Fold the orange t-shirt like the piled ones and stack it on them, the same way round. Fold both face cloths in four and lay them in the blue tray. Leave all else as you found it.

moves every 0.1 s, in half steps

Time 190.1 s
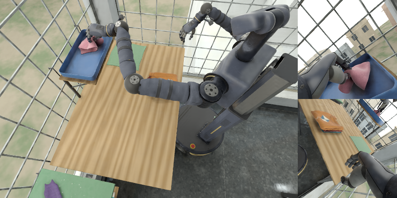C562 R569702481500600500408500461038t515520624i521573626m504573625r487574621l473575609e659691491 L417654432445583510581556485004t510463624i522447626m505443628r487451622l472451609e483644346

L499514498497500487500e500498506
L499514498498500485500
L499516496498500483500
L499516496496500483500
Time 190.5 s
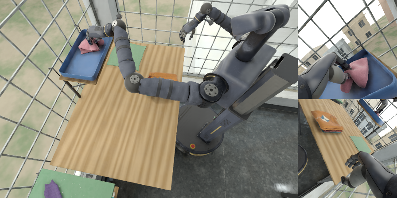C562 R569702481500600500408500461038t515520624i521573626m504573625r487574621l473575609e659691491 L417658432455589509587546484004t510464624i522447626m505443628r487452622l472451609e483644347

L500514498496500484500
L500514498498500485500
L502512499498500483500
L502512499498500485500
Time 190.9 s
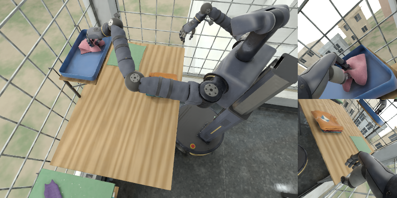C562 R569702481500600500408500461038t515520624i521573626m504573625r487574621l473575609e659691491 L418661431465594507592535483003t510464624i522447626m505443628r487452622l472451609e484643349

L502510500497500487500
L500510498497500489500
L502508499498500491500
L502506500500500494500
